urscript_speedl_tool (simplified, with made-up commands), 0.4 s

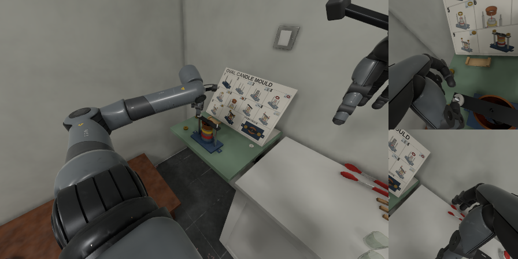R 304 149 254, 0 100 0, 77 0 64, 96, tips 17 -13 122, 29 106 123, 6 107 125, -18 107 121. L 26 393 616, 7 99 -9, -10 -8 -99, 15, tips 17 -25 107, 26 -68 109, 6 -44 75, -13 -40 66. Camera 543, 0 63 78, 100 0 0

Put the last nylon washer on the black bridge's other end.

right: speedl(in_tool([0.000, 0.000, 0.000, 0.00, 0.00, 0.00]), a=5)
right: rq_move(0)
right: set_thumb([0.000, 0.000, 0.000])
right: set_index([0.000, 0.000, 0.000])
right: set_middle([0.000, 0.000, 0.000])
right: set_ring([0.000, 0.000, 0.000])
left: speedl(in_tool([0.177, 0.043, -0.032, 0.06, -0.04, -0.27]), a=5)
left: rq_move(206)
left: set_thumb([0.000, 0.000, 0.000])
left: set_index([0.000, 0.000, 0.000])
left: set_middle([0.000, 0.000, 0.000])
left: set_ring([0.000, 0.000, 0.000])
